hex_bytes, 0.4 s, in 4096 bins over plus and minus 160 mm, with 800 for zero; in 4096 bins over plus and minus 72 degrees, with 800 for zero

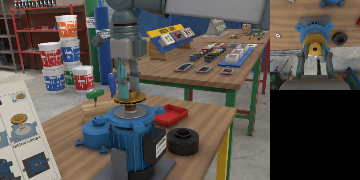R -24 201 609, 0 100 0, 52 0 86, 39. Base. Camera 451, -2 31 95, 100 5 0

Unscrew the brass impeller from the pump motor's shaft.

800800800800800800717800800800
